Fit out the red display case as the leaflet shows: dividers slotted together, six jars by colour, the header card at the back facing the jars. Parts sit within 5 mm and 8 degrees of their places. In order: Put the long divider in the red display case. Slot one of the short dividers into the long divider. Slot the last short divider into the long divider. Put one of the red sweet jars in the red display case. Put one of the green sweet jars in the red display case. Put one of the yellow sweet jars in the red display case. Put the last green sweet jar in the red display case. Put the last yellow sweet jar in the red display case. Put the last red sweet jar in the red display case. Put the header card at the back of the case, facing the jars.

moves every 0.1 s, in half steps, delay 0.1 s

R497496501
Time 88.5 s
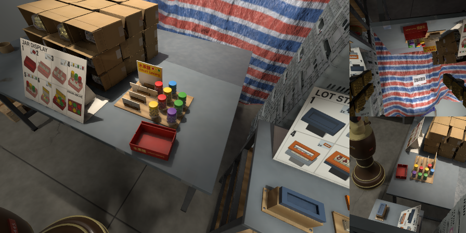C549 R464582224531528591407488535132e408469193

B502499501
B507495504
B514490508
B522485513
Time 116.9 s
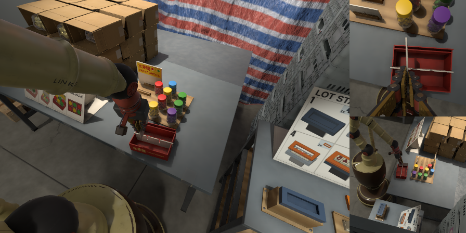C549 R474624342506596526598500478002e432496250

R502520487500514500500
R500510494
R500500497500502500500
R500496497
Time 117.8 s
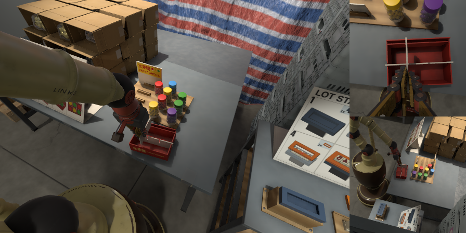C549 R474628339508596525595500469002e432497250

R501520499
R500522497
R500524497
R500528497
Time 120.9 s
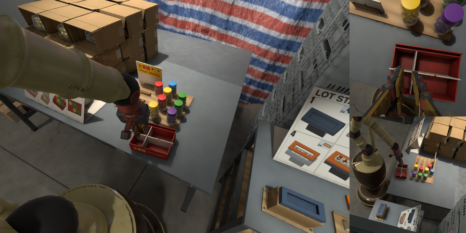C549 R473630346503596526600499492017e436497256

R481486557500462500500
R481486557500460500500
R481488557501460501500
R481490557501462501500
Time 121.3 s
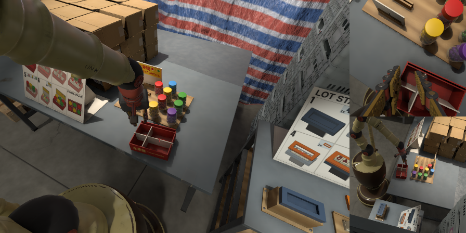C549 R469628358496597525598499519030e440497265

R481490557501462501500
R481490557501462501500
R481492557501462501500
R481494557501462501500
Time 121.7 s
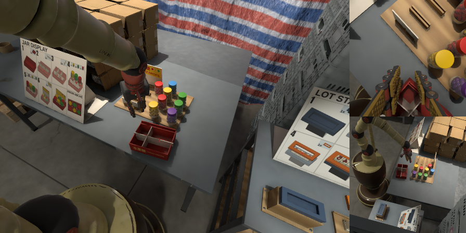C549 R465626370489597523589500545030e443499276

R481494557503462500500
R480494558503462500500
R481494557501462501500
R481496557501462501500
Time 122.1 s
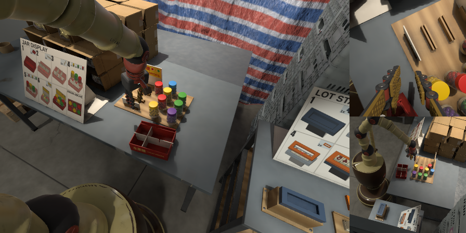C549 R461626383483597519574500568030e446501287

R483500556501462501500
R486510545501466501500
R490518531501472501500
R494520514503480500500
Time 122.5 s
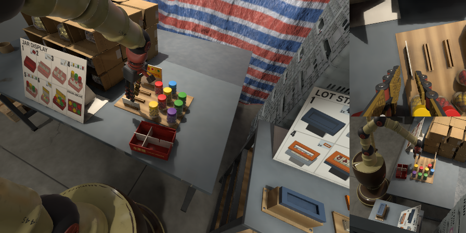C549 R458627394478597513553501585030e448505300

R498514504503486500500
R500506497
hold
R500498497
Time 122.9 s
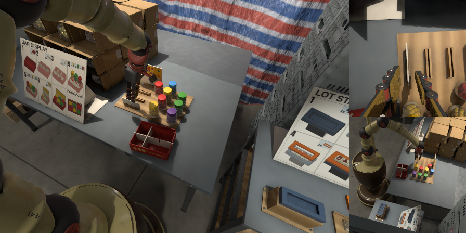C549 R457630397476597511544500590030e449508304

hold
R500500497
R500510497
R500524497
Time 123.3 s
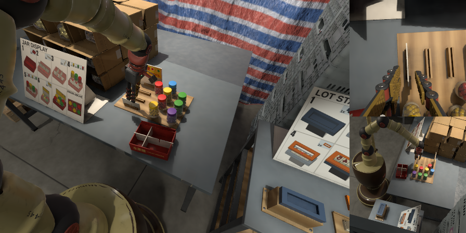C549 R457631397477597511544500590030e449508304

R500538497
R501540499
R501536499
R502528496
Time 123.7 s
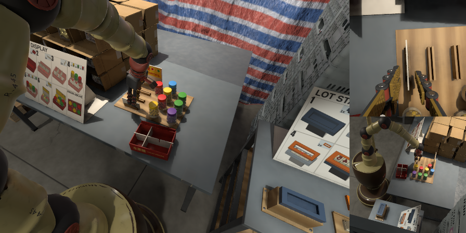C549 R457639397476597511544500590030e450510307

R500516494
R500502497
hold
R501496499500498500470
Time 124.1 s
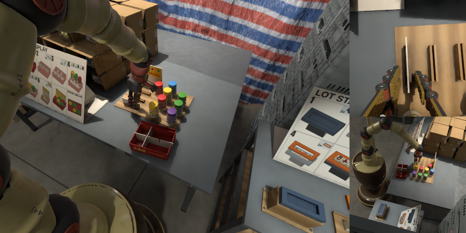C549 R457642396476597511544500590030e451512309

hold
hold
hold
hold
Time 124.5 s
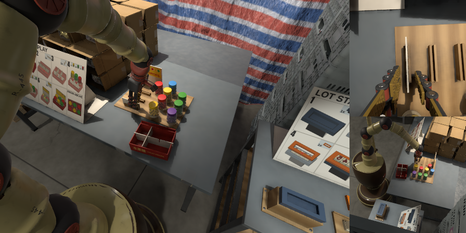C549 R457642397476597511543500590029e451512309

hold
hold
hold
hold
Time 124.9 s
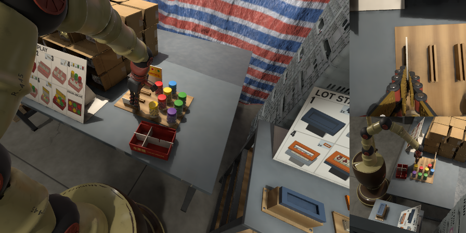C549 R457642397476597511543500590003e451512309

hold
hold
hold
hold
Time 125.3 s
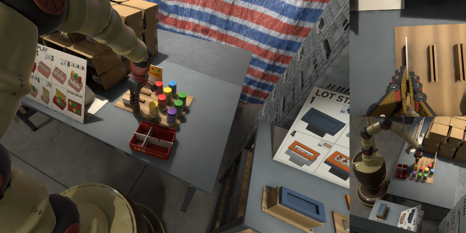C549 R457642397476597511543500590002e451512309

hold
hold
R500480497
R500464497501502499500
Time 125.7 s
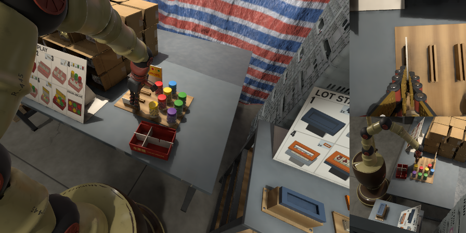C549 R457642396476597511543500590002e451512309

R500446497501506499500
R500440494500512500500
R506434489500522500500
R512434478499532501500
